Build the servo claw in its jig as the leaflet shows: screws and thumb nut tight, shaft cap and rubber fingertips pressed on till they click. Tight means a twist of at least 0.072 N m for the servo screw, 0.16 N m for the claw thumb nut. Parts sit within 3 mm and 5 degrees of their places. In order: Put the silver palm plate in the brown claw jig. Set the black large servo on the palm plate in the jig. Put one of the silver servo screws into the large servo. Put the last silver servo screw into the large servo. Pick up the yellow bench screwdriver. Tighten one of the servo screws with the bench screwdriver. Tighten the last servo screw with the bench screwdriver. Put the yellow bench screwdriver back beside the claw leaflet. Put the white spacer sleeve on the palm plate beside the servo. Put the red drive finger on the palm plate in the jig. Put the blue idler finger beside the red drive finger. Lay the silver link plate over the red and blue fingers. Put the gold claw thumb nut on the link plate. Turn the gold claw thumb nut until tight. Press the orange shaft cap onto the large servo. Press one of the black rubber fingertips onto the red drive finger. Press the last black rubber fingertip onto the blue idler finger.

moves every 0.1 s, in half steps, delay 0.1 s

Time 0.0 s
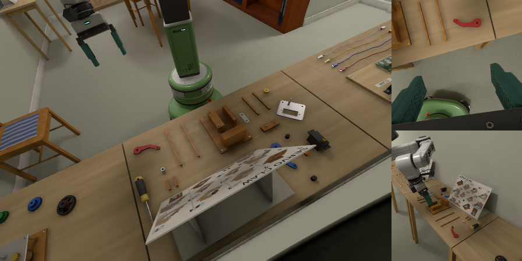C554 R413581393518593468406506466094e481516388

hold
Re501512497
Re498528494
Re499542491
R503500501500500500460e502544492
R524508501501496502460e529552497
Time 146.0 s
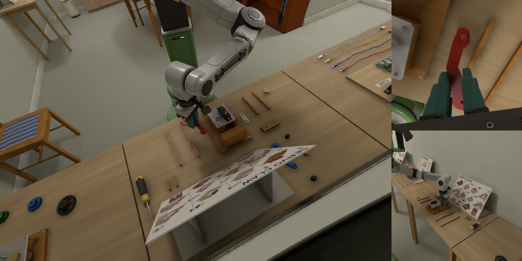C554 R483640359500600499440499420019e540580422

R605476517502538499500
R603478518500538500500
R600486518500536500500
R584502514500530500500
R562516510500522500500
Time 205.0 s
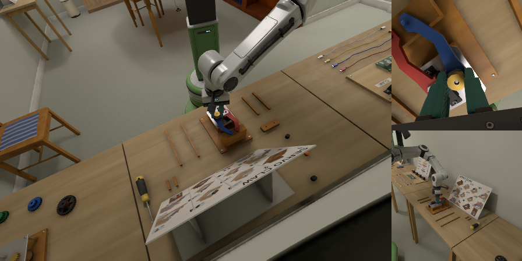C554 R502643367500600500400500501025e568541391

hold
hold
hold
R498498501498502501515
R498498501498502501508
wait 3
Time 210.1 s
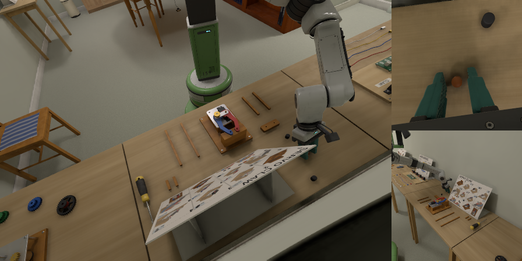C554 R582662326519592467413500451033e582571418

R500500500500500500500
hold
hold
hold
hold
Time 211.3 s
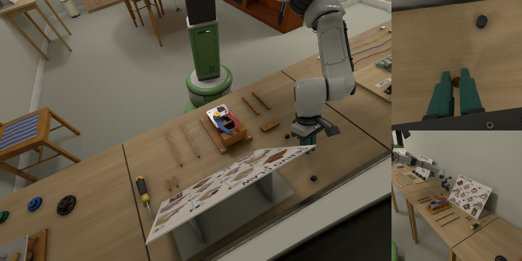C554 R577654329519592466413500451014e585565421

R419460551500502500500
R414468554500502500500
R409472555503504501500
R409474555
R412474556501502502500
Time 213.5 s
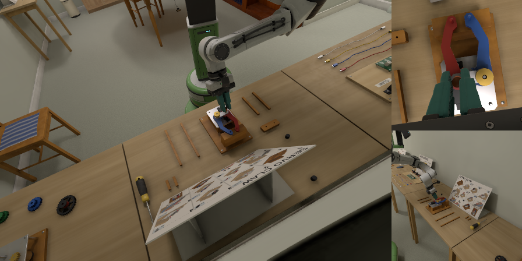C554 R511638370516592465410499457014e580567413

R501508502
R500512500
R499516498
R499516498
R500514500
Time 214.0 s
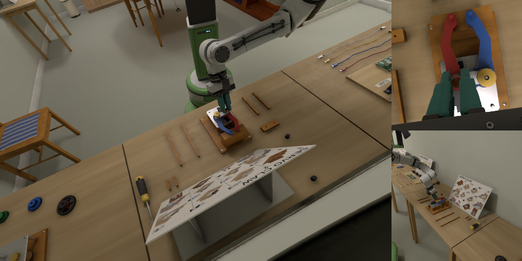C554 R512641370516592465410499457014e580569414

R500512500
R500514500
hold
R500512500503500501500
hold
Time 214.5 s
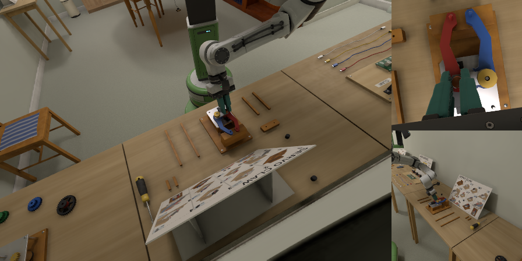C554 R512642370516592464409499457014e580569414

hold
R500506500
R500502500502500499514
R500502500500500500510
hold
hold
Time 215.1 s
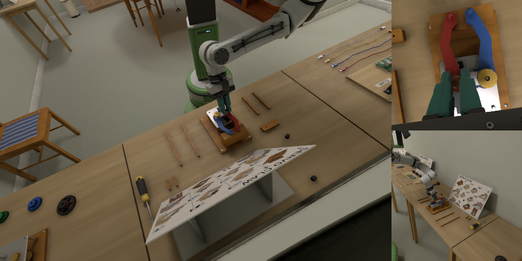C554 R512642370516592465409500458014e580569413

hold
hold
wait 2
R506470498
R518446495500498500510
R549458484502496499500
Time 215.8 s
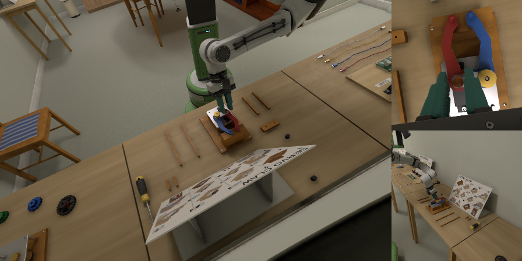C554 R513636370516592465410500457024e581565414

R581490473503494501500
R599510468501494502500
R599520468501494502500e530484564
R597524469500494500500
R597524469500494500500
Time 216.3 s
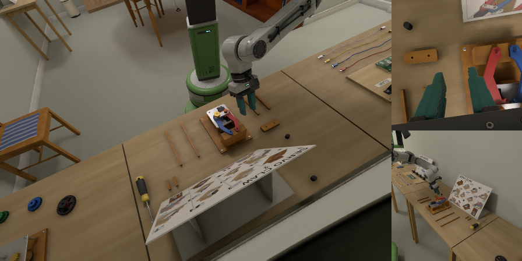C554 R534638362517593467412500453034e589558426

R599524468500494500500
R596526468501494502500
R594526469500494500500
R588528470500494500500
R569536474
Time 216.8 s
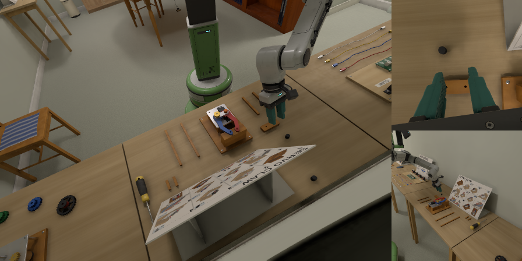C554 R562646353519593469415500447034e592557435

R547540476500498500500
R523532485
R509520492
hold
R500502500
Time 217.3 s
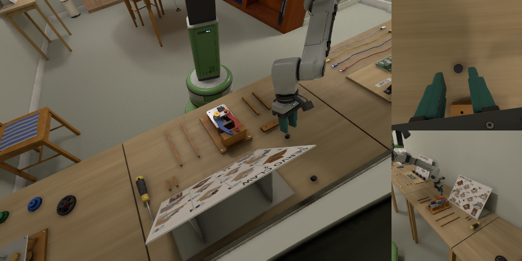C554 R569653349519593469415500447034e591561434

hold
hold
R501518494
R504536488
R506540487
R507534488
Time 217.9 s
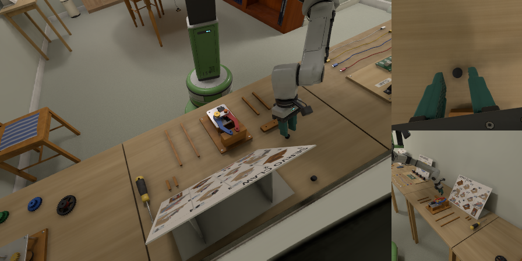C554 R570659347519593469416500447034e589565432

R504524492
R502514496
R501506497
hold
hold
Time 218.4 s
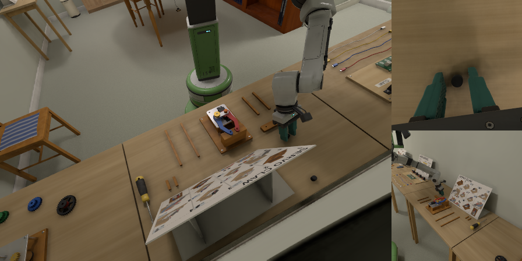C554 R570662346519593469415500447034e588567430

R500498500500500500466
hold
hold
hold
hold
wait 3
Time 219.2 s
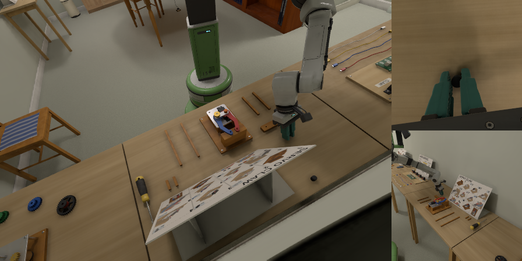C554 R570662346519593469415500447015e588567430

hold
hold
R494468502500502500500
R479438502500506500500
R452430503500514500500
R421440504503520501500
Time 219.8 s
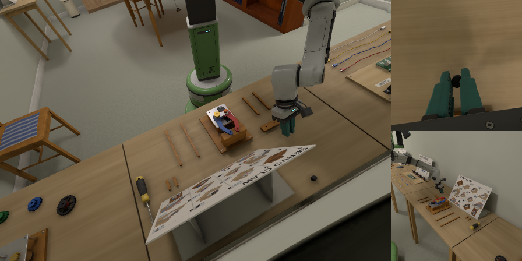C554 R566653346518593468413500451015e590561431

R404448503503524501500
R397454503501528502500
R397456503500528500500
R397456503500528500500
R397458503500528500500
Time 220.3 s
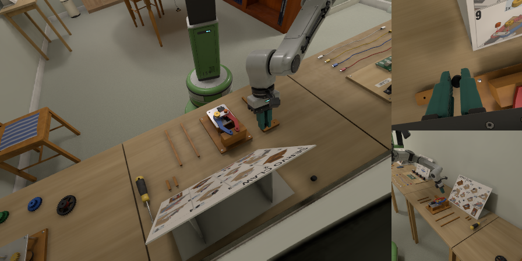C554 R539640348510593465404500473015e588555422

R400462504500528500500
R414484504500522500500
R436506501498518501500
R465520501
R488518500
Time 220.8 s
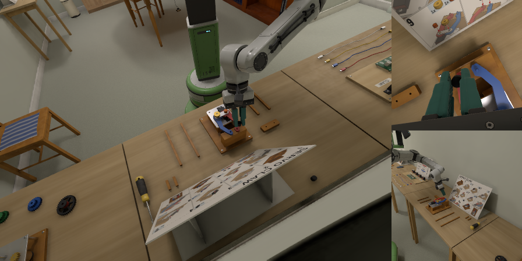C554 R520637348503593464400500491015e583555413

R498510501
hold
R500500500
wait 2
R502502499
R502506499
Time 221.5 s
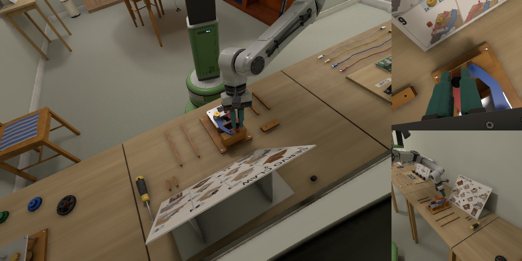C554 R520639348503593464400500491015e583556413

R502510499
R500514500
R498516501
R500518500
R500518500
